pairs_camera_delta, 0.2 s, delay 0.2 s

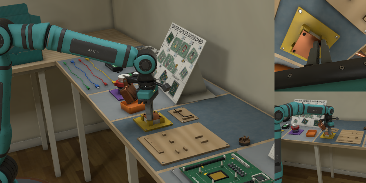R 49 97 1785, 8 93 35, -35 36 -87, 6. Camera 763, -8 -93 -35

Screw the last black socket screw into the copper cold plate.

position x=+0 y=+1 z=+0 rotation rx=+4.3 ry=+46.3 rz=+17.5 grip=-6
